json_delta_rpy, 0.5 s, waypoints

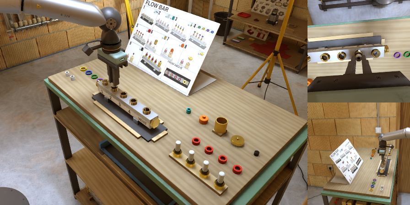R 567 -383 132, 0 0 -100, -2 100 0, 16. Base. Camera 91 -1108 668, 55 59 -59, 74 -67 2

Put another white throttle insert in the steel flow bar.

{"arm": {"position": {"x": -0.1, "y": -0.1, "z": -13.1}, "rotation": {"roll": 0.0, "pitch": -0.1, "yaw": 0.0}, "grip": 0.00}}
